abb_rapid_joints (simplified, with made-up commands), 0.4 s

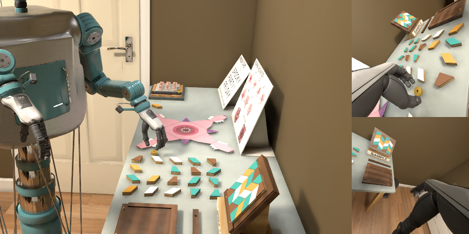R joints 88 54 -84 137 50 -88 82, 419 -182 257, 0 0 -100, 100 0 0, 96, tips 15 -12 123, 21 106 124, 4 106 125. L joints -28 19 12 133 12 -66 18, 306 342 43, 0 0 -100, -98 -21 0, 34, tips 15 -22 125, 24 -71 126, 7 -72 125. Torso joints 362. Base. Camera 1334 -600 733, -64 67 -38, 71 70 3
T_ROB_R: MoveAbsJ [87.7,54.2,-84.2,136.8,50.3,-87.8,82.1], v10, fine, tool0;
T_ROB_R: g_MoveTo 96.0;
T_ROB_R: Set_thumb [15.0,-12.0,123.1];
T_ROB_R: Set_index [21.2,105.7,124.2];
T_ROB_R: Set_middle [4.1,106.3,125.3];
T_ROB_L: MoveAbsJ [-27.5,19.4,12.2,132.9,12.3,-66.2,17.9], v10, fine, tool0;
T_ROB_L: g_MoveTo 34.4;
T_ROB_L: Set_thumb [15.5,-22.1,124.9];
T_ROB_L: Set_index [23.9,-71.2,125.6];
T_ROB_L: Set_middle [6.5,-71.8,125.3];
Set_torso [362.1];
Set_base [0.0,0.0,0.0];

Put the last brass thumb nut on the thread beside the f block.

T_ROB_R: Set_index [21.2,105.6,124.3];
T_ROB_L: MoveAbsJ [-26.9,19.3,11.7,131.3,12.0,-65.1,17.6], v20, fine, tool0;
T_ROB_L: Set_thumb [15.3,-22.3,124.9];
T_ROB_L: Set_index [24.0,-71.1,125.6];
T_ROB_L: Set_middle [6.3,-72.5,125.2];
Set_base [0.0,0.3,0.0];
